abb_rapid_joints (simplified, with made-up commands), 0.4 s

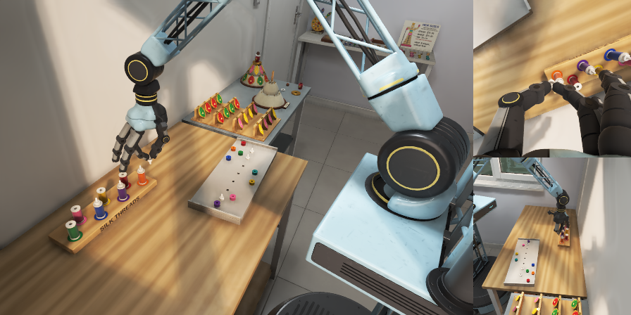R joints 8 43 24 98 -19 42 -50, 751 128 144, 1 7 -100, 29 96 7, 0, tips 0 -14 175, 30 95 176, 0 10 177, -30 94 176. Torso joints 545. Camera 94 637 713, 44 -69 -58, -81 -58 6
MoveAbsJ [8.3,43.1,24.1,97.9,-18.8,41.8,-49.6], v10, fine, tool0;
g_MoveTo 0.1;
Set_thumb [0.0,-13.6,175.2];
Set_index [30.3,95.3,176.4];
Set_middle [0.0,9.9,177.2];
Set_ring [-30.3,94.2,176.4];
Set_torso [544.9];

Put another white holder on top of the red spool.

MoveAbsJ [2.3,49.6,23.6,86.9,-19.6,46.1,-47.9], v300, fine, tool0;
g_MoveTo 0.0;
Set_thumb [0.0,-5.3,172.1];
Set_index [30.3,95.1,176.5];
Set_middle [0.0,-2.6,171.1];
Set_ring [-30.3,94.4,176.3];
